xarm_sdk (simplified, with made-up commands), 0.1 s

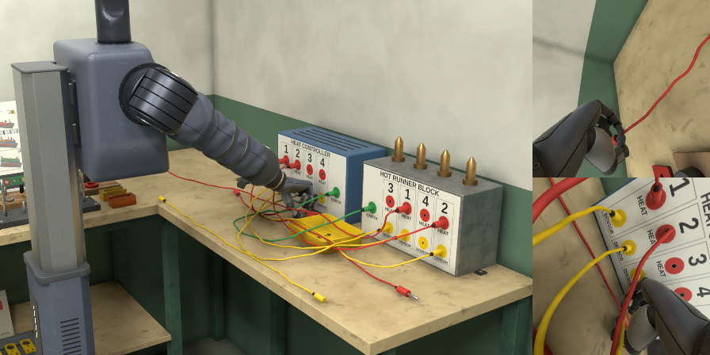R 611 116 853, 31 -38 -87, 91 40 14, 8, tips 18 31 107, 18 63 108, 6 44 74, -10 40 66, -21 39 59. L 262 751 976, -22 46 -86, -90 -43 0, 0, tips 18 -39 106, 20 -51 108, 6 -45 63, -11 -43 56, -22 -42 51. Base. Camera -402 -1475 1542, 46 84 -29, 87 -49 0
right.set_servo_cartesian([610.8, 115.7, 853.5, 170.5, 28.0, 109.2])
right.set_gripper_position(68)
right.move_thumb(17.5, 30.8, 106.6)
right.move_index(17.7, 63.3, 107.6)
right.move_middle(6.1, 43.7, 73.7)
right.move_ring(-9.6, 40.4, 66.4)
right.move_little(-21.2, 38.8, 59.2)
left.set_servo_cartesian([262.2, 751.3, 976.5, 179.9, 31.0, -64.4])
left.set_gripper_position(0)
left.move_thumb(17.6, -38.8, 106.3)
left.move_index(19.6, -50.9, 108.3)
left.move_middle(6.3, -44.9, 62.9)
left.move_ring(-10.6, -43.4, 55.8)
left.move_little(-22.3, -42.2, 50.9)
base.move(0.0, 0.0, 0.0)

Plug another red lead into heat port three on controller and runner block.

right.set_servo_cartesian([610.6, 116.1, 851.1, 171.3, 26.6, 109.0])
right.set_gripper_position(66)
right.move_thumb(17.0, 30.6, 106.6)
right.move_index(17.3, 63.8, 107.8)
right.move_middle(6.1, 43.9, 73.6)
right.move_ring(-9.6, 40.4, 66.6)
right.move_little(-20.7, 38.6, 58.8)
left.set_servo_cartesian([262.5, 751.5, 976.2, 179.9, 30.9, -64.5])
left.move_thumb(19.4, -54.2, 96.9)
left.move_index(22.3, -36.5, 97.8)
left.move_middle(6.3, -45.5, 63.4)
left.move_ring(-10.3, -43.2, 55.9)
left.move_little(-21.7, -41.7, 51.3)
base.move(0.2, 0.0, 0.0)
